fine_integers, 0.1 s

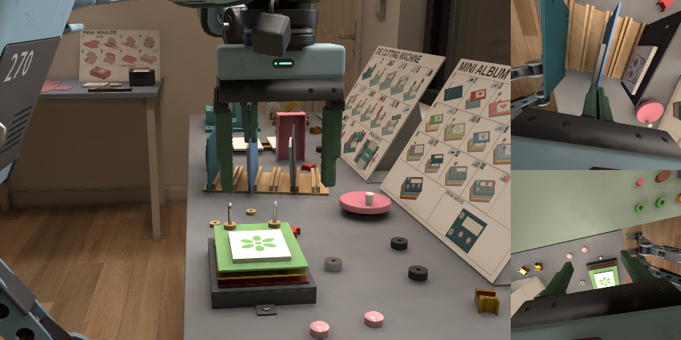R 436 -344 200, 1 -1 -100, -100 -4 -1, 87. L 450 200 119, 4 0 -100, 98 -17 4, 2. Base. Camera 373 -842 348, 8 96 -27, 100 -8 0
43596,-34429,20034,22621,-21789,146,8677,45002,19957,11917,23844,20059,495,180,0,0,0

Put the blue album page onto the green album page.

43598,-34429,20033,22620,-21791,151,8977,45001,19957,13417,23846,20037,505,0,3,8,0
